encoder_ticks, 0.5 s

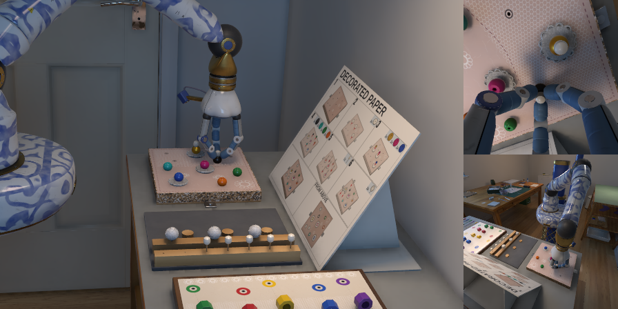R joints -49 55 -38 84 37 56 -29, 543 225 833, -2 -3 -100, 86 50 -3, 11, tips 0 -13 146, 12 6 145, -12 7 145. Torso joints 522. Base. Camera 254 -1365 1474, 18 91 -37, 98 -18 5
1488,2679,1615,3000,2469,2681,1718,11,0,-13,146,12,6,145,-12,7,145,522,0,0,2048

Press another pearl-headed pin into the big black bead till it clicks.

1485,2652,1605,3004,2452,2702,1724,15,0,-15,145,14,7,145,-13,8,145,522,0,0,2048
